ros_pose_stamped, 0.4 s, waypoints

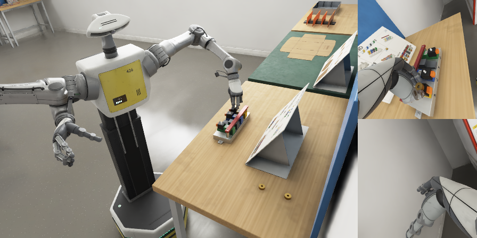R 529 -324 428, 85 42 -31, 48 -86 17, 104, tips 9 -10 133, 25 112 135, 7 113 135, -11 113 131. L 332 533 95, 0 0 -100, -88 48 0, 21, tips 16 -33 134, 26 -70 135, 6 -71 136, -11 -43 71. Base. Camera 1237 -404 935, -70 43 -57, 59 80 -11
right_pose: {position: {x: 0.5287, y: -0.3236, z: 0.4275}, orientation: {x: -0.767, y: -0.254, z: -0.583, w: 0.080}}
right_gripper: {position: 0.1037}
right_thumb: {thumb_x: 0.0088, thumb_y: -0.0100, thumb_z: 0.1331}
right_index: {index_x: 0.0249, index_y: 0.1122, index_z: 0.1349}
right_middle: {middle_x: 0.0065, middle_y: 0.1127, middle_z: 0.1353}
right_ring: {ring_x: -0.0114, ring_y: 0.1131, ring_z: 0.1313}
left_pose: {position: {x: 0.3324, y: 0.5332, z: 0.0947}, orientation: {x: 0.510, y: -0.860, z: 0.000, w: 0.000}}
left_gripper: {position: 0.0215}
left_thumb: {thumb_x: 0.0156, thumb_y: -0.0328, thumb_z: 0.1343}
left_index: {index_x: 0.0257, index_y: -0.0700, index_z: 0.1354}
left_middle: {middle_x: 0.0064, middle_y: -0.0710, middle_z: 0.1355}
left_ring: {ring_x: -0.0108, ring_y: -0.0429, ring_z: 0.0712}
base: {forward: 0.0000, left: 0.0000, turn_left: 0.000}

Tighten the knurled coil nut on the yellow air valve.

right_pose: {position: {x: 0.5295, y: -0.3225, z: 0.4274}, orientation: {x: -0.767, y: -0.254, z: -0.583, w: 0.079}}
left_pose: {position: {x: 0.3330, y: 0.5339, z: 0.0939}, orientation: {x: 0.200, y: -0.980, z: -0.001, w: 0.000}}
left_gripper: {position: 0.0019}
left_thumb: {thumb_x: 0.0186, thumb_y: -0.0588, thumb_z: 0.1243}
left_index: {index_x: 0.0237, index_y: -0.0580, index_z: 0.1314}
left_middle: {middle_x: 0.0064, middle_y: -0.0580, middle_z: 0.1295}
left_ring: {ring_x: -0.0109, ring_y: -0.0432, ring_z: 0.0662}
